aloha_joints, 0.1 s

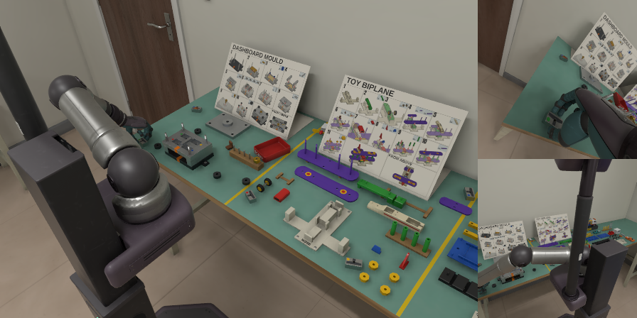R joints -84 77 -27 58 -18 45 99, 380 564 27, 3 -1 -100, 99 -14 4, 27, tips 15 26 124, 23 67 125, 6 68 125, -10 40 66, -21 39 60. Torso joints 752. Base. Camera -234 -682 941, 53 57 -63, 69 -72 -8
[-1.458, 1.339, -0.466, 1.012, -0.323, 0.789, 1.721, 0.28, 0.015, 0.026, 0.124, 0.023, 0.067, 0.125, 0.006, 0.068, 0.125, -0.010, 0.040, 0.066, -0.021, 0.039, 0.060, 0.752, 0.000, 0.000, 0.000]

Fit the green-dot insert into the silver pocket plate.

[-1.457, 1.352, -0.467, 1.009, -0.322, 0.781, 1.728, 0.20, 0.015, 0.030, 0.124, 0.023, 0.063, 0.125, 0.006, 0.064, 0.125, -0.010, 0.041, 0.067, -0.021, 0.039, 0.060, 0.752, 0.000, 0.000, 0.000]
